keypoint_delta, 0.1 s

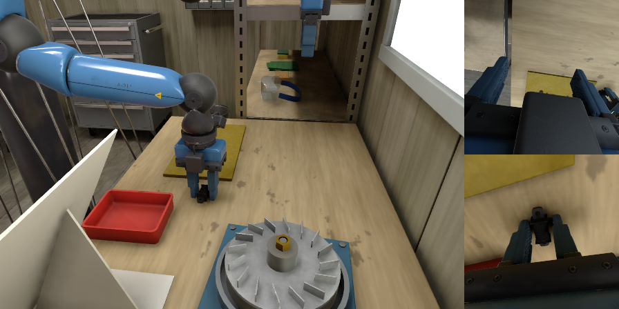R -70 410 544, 0 100 0, 97 0 -23, 32. L 191 170 840, 0 100 0, -16 0 -99, 94. Base. Camera 424, -1 50 86, 100 2 0

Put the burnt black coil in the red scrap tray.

R500500500531500492469500507 L500500500 B500500500
